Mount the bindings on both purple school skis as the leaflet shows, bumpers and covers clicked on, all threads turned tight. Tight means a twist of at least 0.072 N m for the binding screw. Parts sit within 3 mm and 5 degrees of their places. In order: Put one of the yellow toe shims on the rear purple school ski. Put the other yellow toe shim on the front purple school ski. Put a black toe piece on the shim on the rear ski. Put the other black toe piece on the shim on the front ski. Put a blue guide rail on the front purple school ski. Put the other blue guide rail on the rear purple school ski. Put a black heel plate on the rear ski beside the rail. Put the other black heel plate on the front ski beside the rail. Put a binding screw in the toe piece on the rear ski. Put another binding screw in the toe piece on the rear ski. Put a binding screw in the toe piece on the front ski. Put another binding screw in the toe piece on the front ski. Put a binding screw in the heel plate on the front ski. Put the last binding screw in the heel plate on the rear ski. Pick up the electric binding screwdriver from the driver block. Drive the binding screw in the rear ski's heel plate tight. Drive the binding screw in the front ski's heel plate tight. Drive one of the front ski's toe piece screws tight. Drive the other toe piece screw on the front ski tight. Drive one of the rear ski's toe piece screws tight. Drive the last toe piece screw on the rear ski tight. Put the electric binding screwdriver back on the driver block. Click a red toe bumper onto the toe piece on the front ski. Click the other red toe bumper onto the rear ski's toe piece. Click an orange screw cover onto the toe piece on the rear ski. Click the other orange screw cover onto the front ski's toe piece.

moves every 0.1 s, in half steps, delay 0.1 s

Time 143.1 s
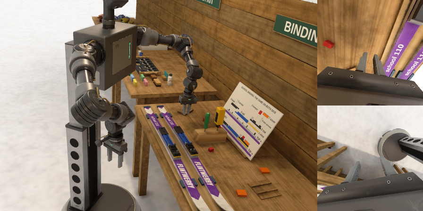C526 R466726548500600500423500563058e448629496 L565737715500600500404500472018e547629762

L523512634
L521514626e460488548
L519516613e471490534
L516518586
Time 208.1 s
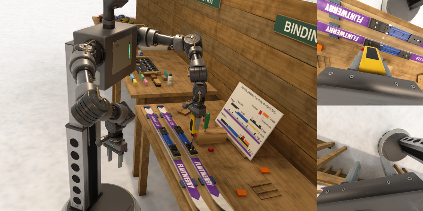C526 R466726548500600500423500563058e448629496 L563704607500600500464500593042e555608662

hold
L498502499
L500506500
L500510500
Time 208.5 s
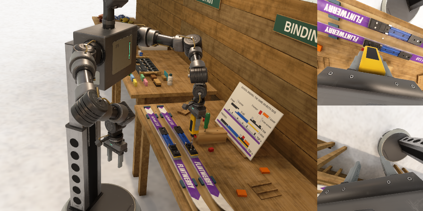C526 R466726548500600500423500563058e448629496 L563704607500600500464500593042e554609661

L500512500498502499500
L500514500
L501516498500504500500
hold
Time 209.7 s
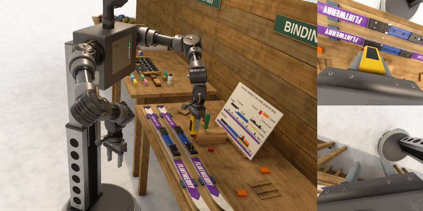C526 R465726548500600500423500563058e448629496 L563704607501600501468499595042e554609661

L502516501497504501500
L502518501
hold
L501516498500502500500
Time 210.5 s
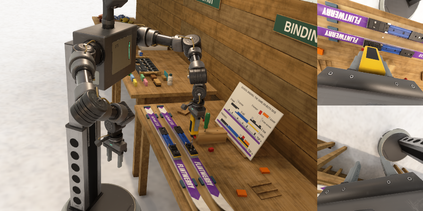C526 R465726548500600500423500563058e448629496 L563705607501600501472499596042e554609661

L500518500
L500518500498502499500
L501516498500504500500
L503516499499504502500
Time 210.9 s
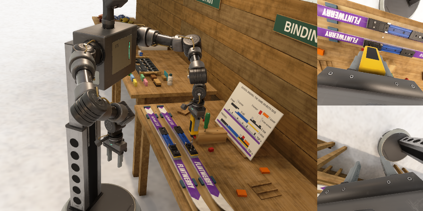C526 R465726548500600500423500563058e448629496 L563705607501600500473500596042e554609661

hold
L500518500497504501500
L500518500
L503500499500500500500
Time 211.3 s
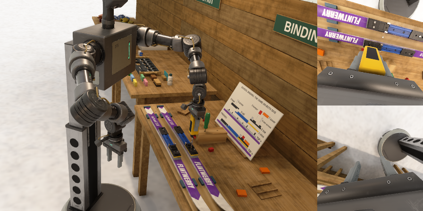C526 R465726548500600500423500563058e448629496 L563705607501600500474500596042e554609661

hold
hold
hold
hold
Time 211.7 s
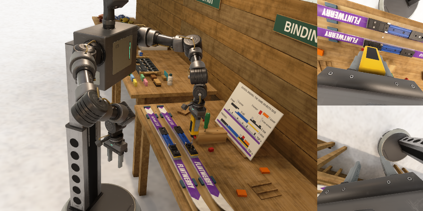C526 R466726548500600500423500563058e448629496 L563705607500600501472499596042e554609661

L502500501498490499500
L502500501500480500500
L503498499500480500500
L500496500501488498500
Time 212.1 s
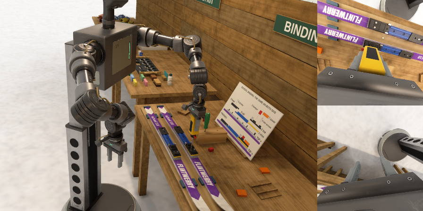C526 R466726548500600500423500563058e448629496 L563705607500600501464499593042e554610661

L500494500
L500490500
hold
hold
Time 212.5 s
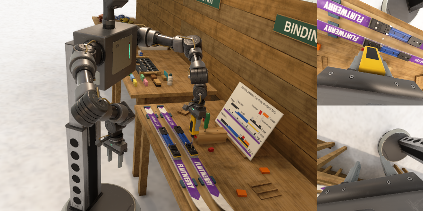C526 R466726548500600500423500563058e448629496 L563704607500600501461499592042e554609661

hold
L509490505
L517482507498500499500
L523482509
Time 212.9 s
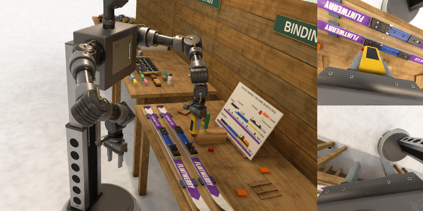C526 R466726548500600500423500563058e448629496 L565702607501600501461500592042e555608662

L520492509
L513498505
hold
hold
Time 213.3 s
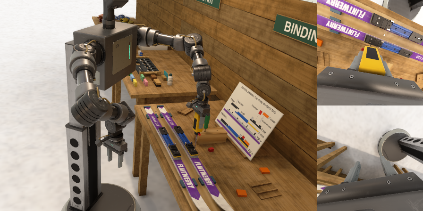C526 R466726548500600500423500563058e448629496 L568702608501600500461500592042e555608663

hold
L499498502
L499502502499500502500
L499510502
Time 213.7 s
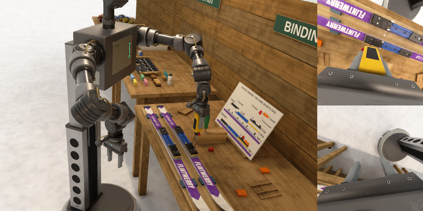C526 R466726548500600500423500563058e448629496 L568702608501600500461500592042e555608663

L500514500
hold
hold
hold
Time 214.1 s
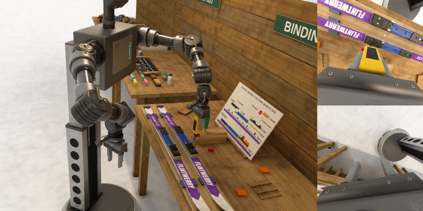C526 R466726548500600500423500563058e448629496 L568704608500600500461500592042e555609663

hold
hold
L499498497
hold
hold
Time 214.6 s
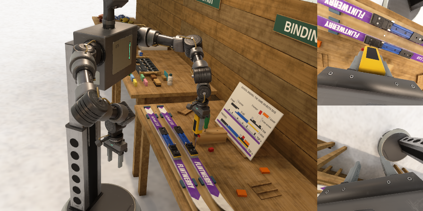C526 R466726548500600500423500563058e448629496 L568704608500600501461499592042e555609662

hold
L500498500
L500504500
L500508500497502501500
L500512500
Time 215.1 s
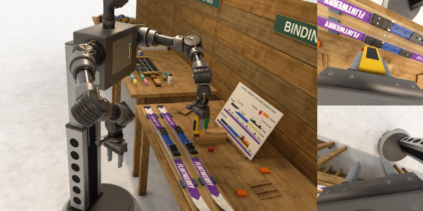C526 R466726548500600500423500563058e448629496 L568704608500600501461500592042e555609662

L500514500497504501500
L501516498
hold
L501518498497502501500
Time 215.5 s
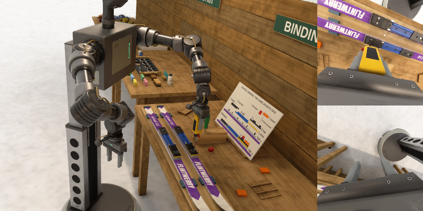C526 R465726548500600500423500563058e448629496 L568704608500600500463500593042e555610662

L501518498497504501500
hold
L501516498
L501516498497502501500
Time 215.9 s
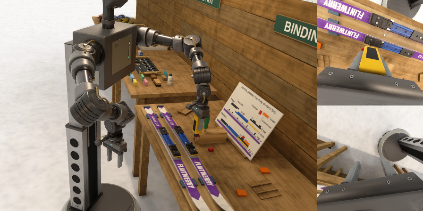C526 R465726548500600500423500563058e448629496 L568704608500600500464500593042e555610662

L501516498497504501500
L501518498
L501516498497504501500
hold
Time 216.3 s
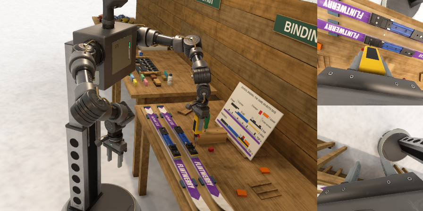C526 R465726548500600500423500563058e448629496 L568704608500600500466500594042e555610662

L501518498
L501518498497502501500
L501516498497504501500
L501516498
